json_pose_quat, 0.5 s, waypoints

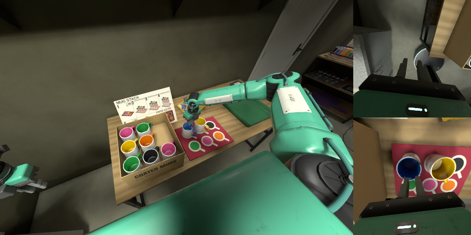R 573 -316 162, 2 0 -100, 25 -97 1, 17. L 407 404 311, 0 0 -100, 1 -100 0, 26. Base. Head -22 48. Camera 128 -29 799, 62 -25 -74, -37 -93 0
{"right": {"position": [0.573, -0.316, 0.162], "rotation": [0.002, 0.992, 0.125, 0.008], "gripper": 0.017}, "left": {"position": [0.407, 0.404, 0.311], "rotation": [0.001, 1.000, 0.005, -0.002], "gripper": 0.026}, "base": [0.000, 0.000, 0.000], "head": [-0.383, 0.838]}

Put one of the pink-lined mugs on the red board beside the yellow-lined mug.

{"right": {"position": [0.528, -0.228, 0.198], "rotation": [0.001, 0.910, 0.414, 0.006]}, "left": {"position": [0.408, 0.405, 0.311]}}
